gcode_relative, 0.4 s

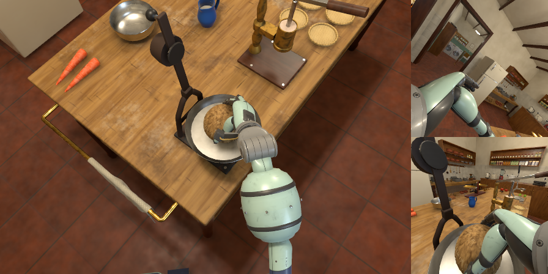R 653 -452 1004, 27 42 -87, 91 -40 10, 96, tips 15 -14 122, 21 98 126, 4 102 125, -12 97 122. L 437 428 1197, 76 -61 -23, -64 -76 -10, 96, tips 15 12 123, 21 -106 124, 4 -106 125, -13 -107 122. Camera 253 -383 1785, 41 -2 -91, -11 -99 -3

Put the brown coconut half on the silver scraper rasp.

T1 M100 (thumb) 1.3 -12.8 -2.7
T1 M100 (index) 1.9 12.8 -1.7
T1 M100 (middle) -1.7 13.2 -0.9
T1 M100 (ring) -0.6 5.5 -0.3
